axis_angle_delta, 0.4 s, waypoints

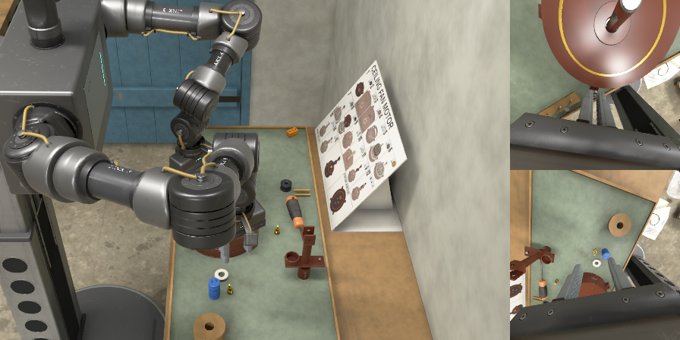R 435 -254 209, 0 0 -100, -86 -50 0, 46. L 328 58 101, 0 0 -100, -71 -70 0, 8. Base. Camera 405 -1148 1294, 5 73 -69, 100 -4 4

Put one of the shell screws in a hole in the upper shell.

right position: 0.0 0.0 0.0
left position: -0.1 0.0 -0.7; rotation: -0.03 0.02 -1.00 0.2; gripper: 0.7
base: 0.0 0.0 0.0
